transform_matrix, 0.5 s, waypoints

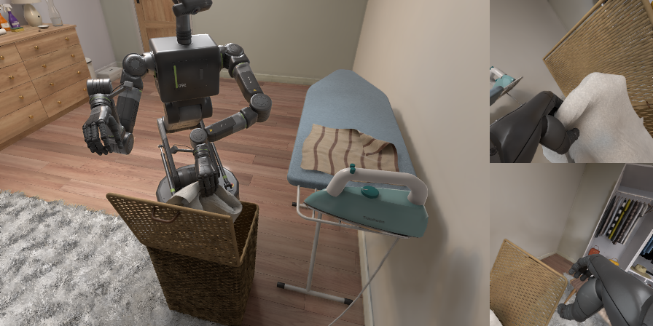R 521 -341 936, 49 16 -86, 83 -39 41, 60, tips 15 9 124, 21 84 126, 4 84 125, -12 85 122, -27 87 109. L 566 -89 686, 38 -8 -92, -92 10 -39, 3, tips 14 -32 122, 19 -52 122, 3 -47 125, -13 -47 122, -28 -49 109. Camera 1347 -260 1400, -74 32 -59, 40 92 0
right matrix: 0.268 0.827 0.494 0.521 0.909 -0.387 0.156 -0.341 0.320 0.407 -0.855 0.936; gripper: 0.060; thumb: 0.015 0.009 0.124; index: 0.021 0.084 0.126; middle: 0.004 0.084 0.125; ring: -0.012 0.085 0.122; little: -0.027 0.087 0.109
left matrix: -0.120 -0.917 0.381 0.566 -0.992 0.096 -0.080 -0.089 0.037 -0.388 -0.921 0.686; gripper: 0.003; thumb: 0.014 -0.032 0.122; index: 0.019 -0.052 0.122; middle: 0.003 -0.047 0.125; ring: -0.013 -0.047 0.122; little: -0.028 -0.049 0.109

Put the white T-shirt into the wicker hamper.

right matrix: 0.267 0.827 0.495 0.521 0.909 -0.387 0.156 -0.341 0.321 0.408 -0.855 0.936; index: 0.021 0.085 0.126; little: -0.027 0.086 0.109
left matrix: -0.073 -0.911 0.405 0.565 -0.997 0.059 -0.049 -0.090 0.021 -0.407 -0.913 0.557; gripper: 0.000; thumb: 0.019 -0.060 0.108; index: 0.020 -0.040 0.116; middle: 0.006 -0.035 0.118; ring: -0.012 -0.046 0.121
